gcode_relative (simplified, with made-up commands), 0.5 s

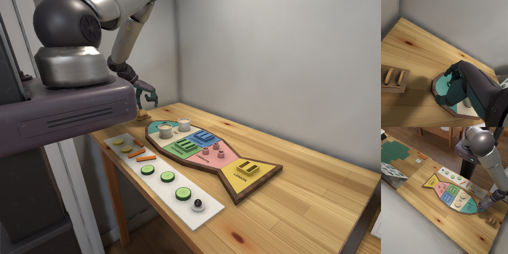R 412 377 105, 0 -1 -100, 94 -34 0, 39, tips 15 10 124, 15 84 125, 6 44 74, -10 40 66, -21 39 60. Base. Camera -48 -497 413, 58 70 -40, 76 -65 -2

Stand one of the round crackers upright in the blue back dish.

G91 G1 X15.3 Y81.9 Z-11.7 A-0.1 B0.1 C16.8 S39.6
M100 (index) 0.4 1.5 -0.1
